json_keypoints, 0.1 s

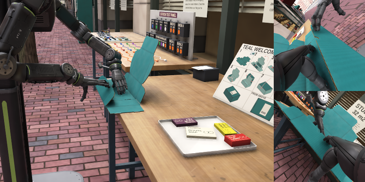R 287 -77 821, 33 12 -94, 88 32 35, 81, tips 13 -31 89, 17 110 90, 2 114 90, -10 111 88, -26 105 70. L 408 28 798, 1 -3 -100, -8 100 -3, 81, tips 13 31 89, 17 -111 90, 5 -109 92, -10 -111 88, -26 -105 69. Base. Camera 155 -1387 1236, 24 93 -29, 97 -25 1
{"right": {"points": [247.4, -90.6, 933.7, 242.3, -93.0, 803.8, 330.9, -60.5, 838.6], "thumb": [12.7, -31.2, 89.1], "index": [17.5, 110.2, 89.7], "middle": [1.9, 113.8, 89.9], "ring": [-10.1, 111.2, 87.8], "little": [-25.7, 104.8, 70.4]}, "left": {"points": [407.1, 31.8, 918.3, 404.4, 78.5, 796.9, 412.2, -21.8, 799.8], "thumb": [13.0, 31.3, 88.7], "index": [17.4, -110.5, 89.7], "middle": [4.8, -109.2, 91.8], "ring": [-10.2, -111.2, 87.5], "little": [-26.0, -105.4, 69.5]}, "base": [0.0, 0.0, 0.000]}

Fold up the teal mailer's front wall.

{"right": {"points": [204.0, -96.3, 927.0, 217.4, -91.4, 797.7, 299.9, -60.9, 846.5], "thumb": [12.7, -31.4, 88.9], "index": [17.4, 110.1, 89.7], "middle": [0.4, 114.8, 89.4], "little": [-25.7, 105.7, 70.0]}, "left": {"points": [406.6, 30.1, 909.4, 402.6, 79.7, 789.2, 410.3, -20.6, 789.6], "thumb": [13.2, 28.2, 91.8], "index": [17.8, -109.9, 89.8], "middle": [5.1, -99.7, 97.3], "little": [-26.3, -105.4, 69.4]}, "base": [-0.1, -0.1, 0.000]}
